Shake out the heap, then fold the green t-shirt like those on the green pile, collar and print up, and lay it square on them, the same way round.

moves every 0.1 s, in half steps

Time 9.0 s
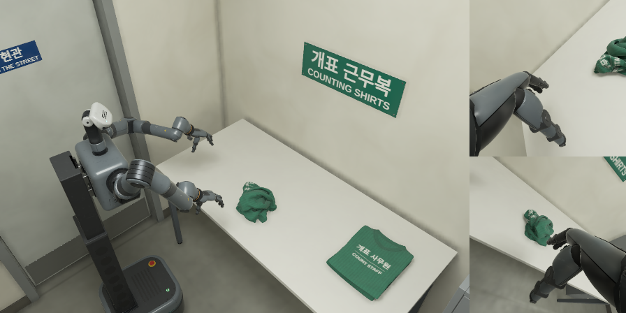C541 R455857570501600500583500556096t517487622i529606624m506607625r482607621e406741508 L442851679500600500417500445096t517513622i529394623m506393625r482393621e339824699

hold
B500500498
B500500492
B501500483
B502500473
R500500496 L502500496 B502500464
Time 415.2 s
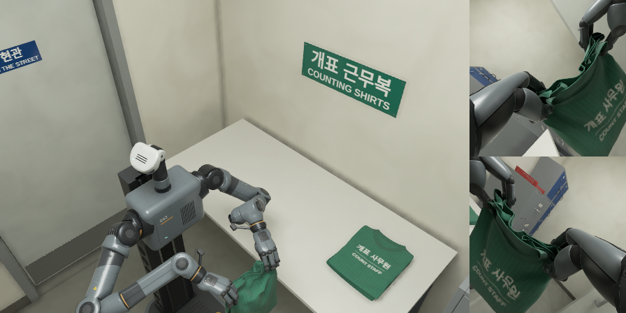C541 R485821429538591481581458460004t514540621i525560625m506562626r487554621e366816416 L519822460516591461467542585002t520456621i525437625m506438624r487443621e518845569

R502500503 L502500503 B500500493
B503500498
Lt501480490m500507497 B510500500
B519500501
R505502494501500502500 B529500501
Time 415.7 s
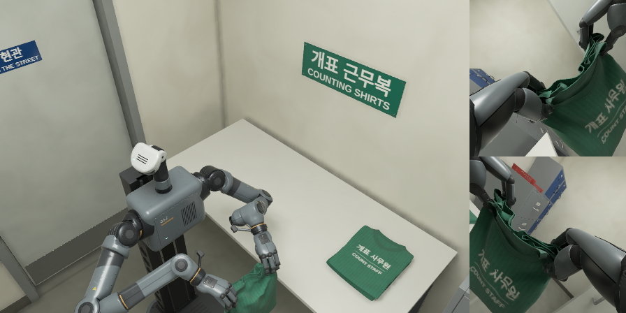C541 R485821427538590480580457459004t514540621i525560625m506562626r487554621e367817413 L519821458516591461469542585002t520456621i525437625m506438624r487443621e521845564

L504504492 B539500502
B547500502
B553500502
B559500501
B564500501
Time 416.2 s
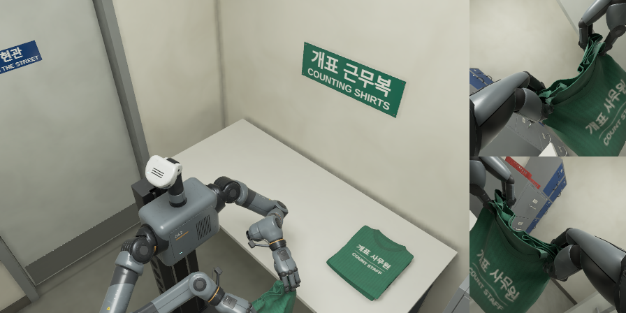C541 R504821406537591481581458459004t514540621i525560625m506562626r487554621e385816394 L537822437515591461468542585002t520456621i525437625m506439624r487443621e538845545

B568500500
B570500500
B570500500
B569500500
B566500500
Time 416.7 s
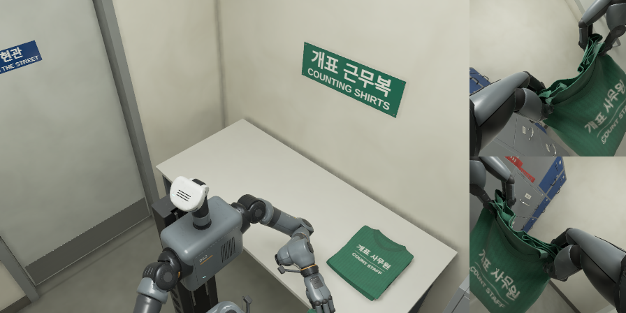C541 R529821379537591481581458459004t514540621i525560625m506562626r487554621e410816367 L563822409515591461468542585002t520456621i525437625m506439624r487443621e563845518

R497498502 B563500500
B557500500
B550500500
B543500500
B535500500
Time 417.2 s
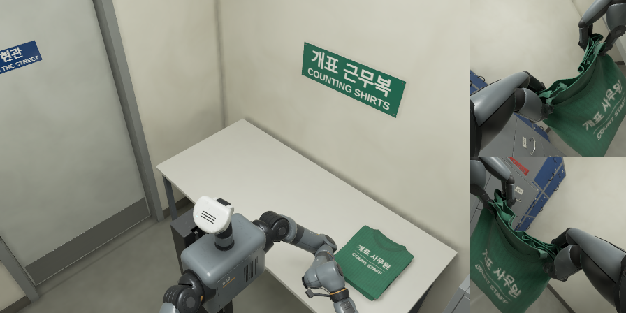C541 R549822357537591481581458459004t514540621i525560625m506562626r487554621e429816345 L583822387515591461468542585002t520456621i525437625m506439624r487443621e583845496

B525500500
B515500500
hold
B502500504
B501500511
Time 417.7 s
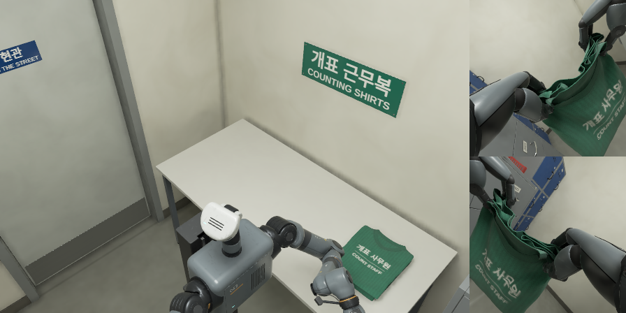C541 R554821352537591481581458459004t514540621i525560625m506562626r487554621e435816339 L588822383516591461468542585002t520456621i525437625m506439624r487443621e588845491

B502500520
L504502499 B503500529
B505500537
L502500503 B506500544
R500498504 L500498504 B507500550
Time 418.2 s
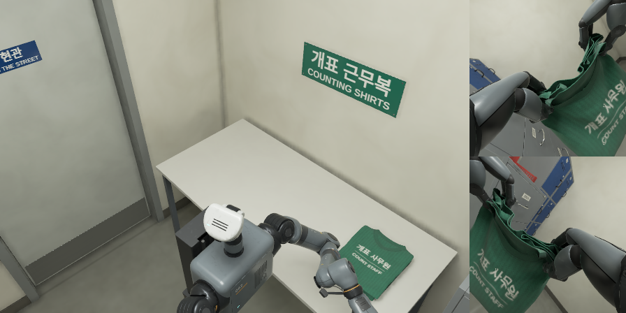C541 R567821359539591485585458469004t514540621i525560625m506562626r487554621e450816334 L597822394520591463458542581002t519456621i525437625m506438624r487443621e585845502

B508500557
B508501563
R503500501 L503500501 B509501568
B510501573
B510501577
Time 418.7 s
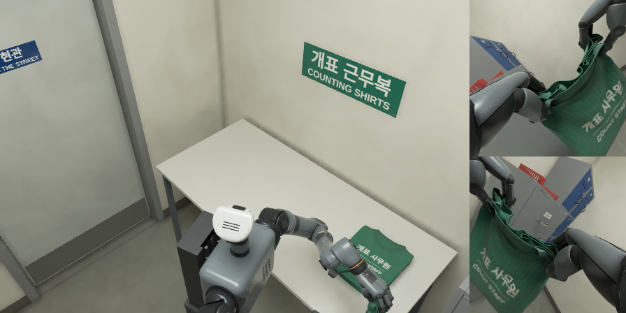C541 R592821380542591495590458489004t515540622i525560625m506562626r487554621e484817327 L613822421528591469441542569002t519456621i525437625m506438624r487443621e576845523

B510501580
B511501583
B512501585
B511501586
L500500502 B511501585
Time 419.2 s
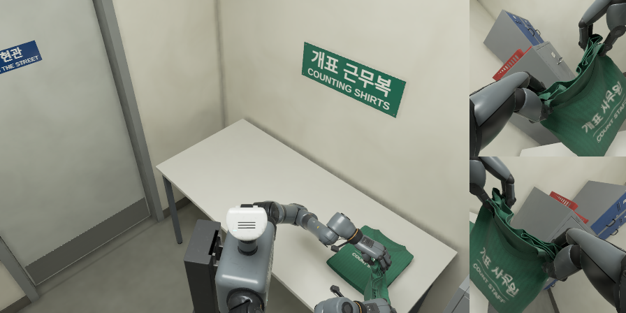C541 R615821414541591508589458517004t516540622i525560625m506561626r487554621e529817332 L623822460536591479423542548002t518456621i525437625m506438624r487443621e556845546

L498498502500498500500 B511501585
B511501584
B511501581
L498500500 B511501578
B510501574
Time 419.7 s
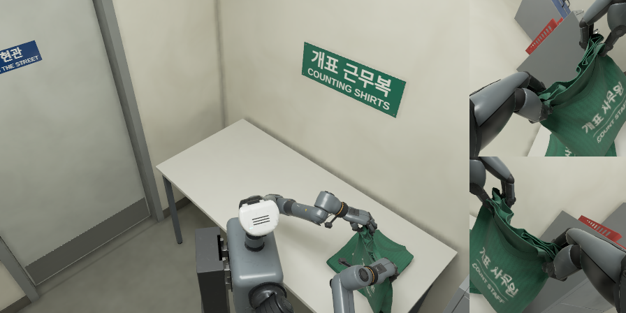C541 R627821454537591520580458543004t516540622i525560625m506561626r487554621e570817349 L621822499541591491412542522002t517456621i525437625m506438624r487443621e532845561

B509501569
Li499518493 B508501564
B508501558
B507501552
L501500498 B506501545
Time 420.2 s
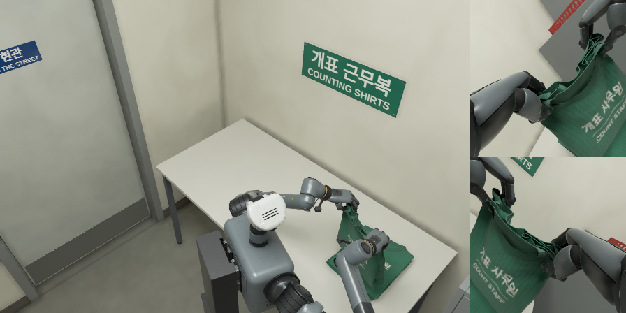C541 R628821483532591527569458559004t517540622i525560625m506561626r487554621e596817370 L612822526542591500409542502002t517456621i525437625m506438624r487443621e510845568

R501500498 B505501537
L499498497 B504501530
B503501522
R499498494 B502501515
L500498497500502500500 B501500507
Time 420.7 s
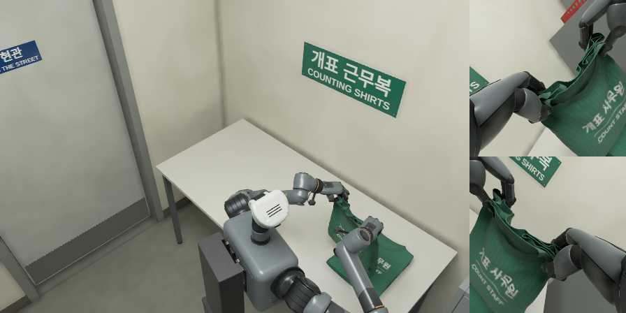C541 R626821499528591531561458567004t517540622i525560625m506561626r487554621e606817381 L605822540542591505410542491002t517456621i525437625m506437624r487443621e501845569

hold
hold
hold
L500500500
hold
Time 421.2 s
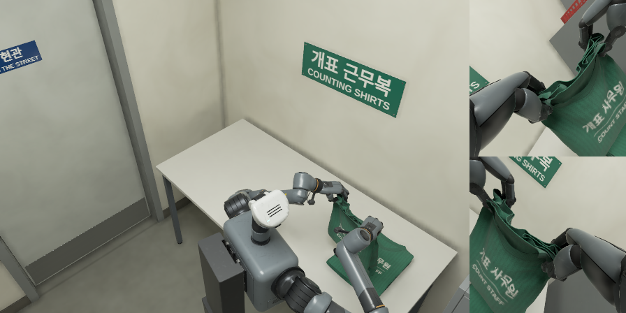C541 R626821499528591531561458567004t517540622i525560625m506561626r487554621e607816381 L605822540542591504410542492002t517456621i525437625m506437624r487443621e500845569

hold
hold
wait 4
E511503
E533507
E565514
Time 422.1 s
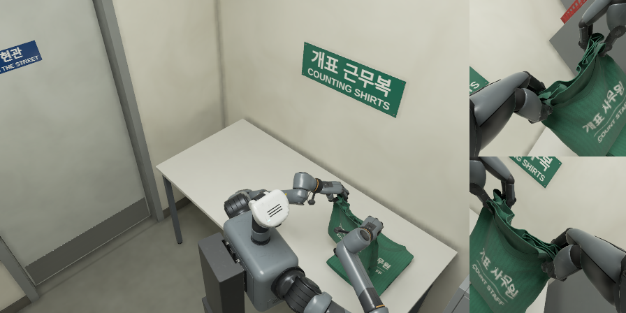C541 R626821499528591531561458567004t517540622i525560625m506561626r487554621e607816381 L605822540542591504410542492002t517456621i525437625m506437624r487443621e500845569

E597520
E625526
E644530
E654532
E653532
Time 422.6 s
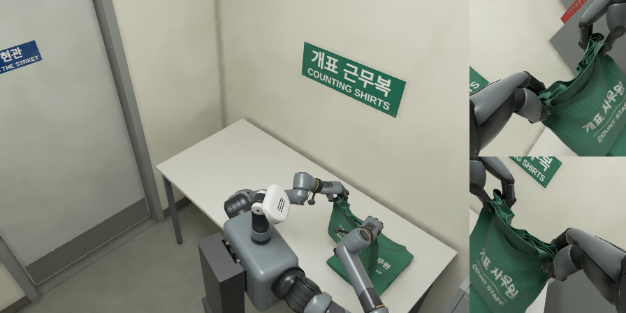C541 R626821499528591531561458567004t517540622i525560625m506561626r487554621e607816381 L605822540542591504410542492002t517456621i525437625m506437624r487443621e500845569

E642530
E621525
E592519
E558512
hold
